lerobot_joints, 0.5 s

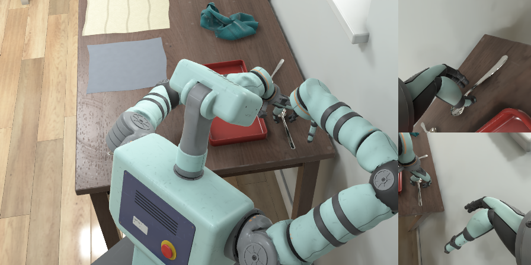R joints -22 146 73 119 -107 84 -124, 463 -114 229, 0 0 -100, 100 0 0, 81, tips 13 -10 103, 18 89 104, 3 90 105. L joints 71 45 -40 105 78 -94 52, 596 89 26, 7 9 -99, -80 60 0, 30, tips 12 -18 104, 18 -60 105, 3 -61 105. Torso joints 122. Base. Camera -383 -561 1192, 47 50 -72, 70 -72 -5
{"right_j1.pos": -22.3, "right_j2.pos": 146.5, "right_j3.pos": 73.3, "right_j4.pos": 119.1, "right_j5.pos": -106.8, "right_j6.pos": 84.1, "right_j7.pos": -124.2, "right_grip.pos": 100, "right_thumb_x.pos": 12.6, "right_thumb_y.pos": -10.3, "right_thumb_z.pos": 103.3, "right_index_x.pos": 17.8, "right_index_y.pos": 89.0, "right_index_z.pos": 104.3, "right_middle_x.pos": 3.4, "right_middle_y.pos": 89.6, "right_middle_z.pos": 105.3, "left_j1.pos": 70.8, "left_j2.pos": 44.6, "left_j3.pos": -40.4, "left_j4.pos": 105.2, "left_j5.pos": 77.8, "left_j6.pos": -93.9, "left_j7.pos": 51.7, "left_grip.pos": 37, "left_thumb_x.pos": 12.4, "left_thumb_y.pos": -18.1, "left_thumb_z.pos": 104.1, "left_index_x.pos": 17.8, "left_index_y.pos": -60.2, "left_index_z.pos": 105.0, "left_middle_x.pos": 3.1, "left_middle_y.pos": -61.1, "left_middle_z.pos": 104.9, "t1.pos": 122.2, "forward.pos": 0.0, "left.pos": 0.0, "turn_left.pos": 0.0}

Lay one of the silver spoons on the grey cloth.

{"right_j1.pos": -22.3, "right_j2.pos": 146.5, "right_j3.pos": 73.3, "right_j4.pos": 119.1, "right_j5.pos": -106.8, "right_j6.pos": 84.1, "right_j7.pos": -124.2, "right_grip.pos": 100, "right_thumb_x.pos": 12.6, "right_thumb_y.pos": -10.3, "right_thumb_z.pos": 103.3, "right_index_x.pos": 17.8, "right_index_y.pos": 89.0, "right_index_z.pos": 104.3, "right_middle_x.pos": 3.4, "right_middle_y.pos": 89.6, "right_middle_z.pos": 105.3, "left_j1.pos": 70.1, "left_j2.pos": 44.5, "left_j3.pos": -40.6, "left_j4.pos": 105.1, "left_j5.pos": 76.9, "left_j6.pos": -93.2, "left_j7.pos": 51.3, "left_grip.pos": 31, "left_thumb_x.pos": 12.4, "left_thumb_y.pos": -21.6, "left_thumb_z.pos": 104.1, "left_index_x.pos": 17.8, "left_index_y.pos": -57.2, "left_index_z.pos": 105.0, "left_middle_x.pos": 3.1, "left_middle_y.pos": -58.1, "left_middle_z.pos": 104.9, "t1.pos": 122.3, "forward.pos": 0.0, "left.pos": 0.0, "turn_left.pos": 0.0}
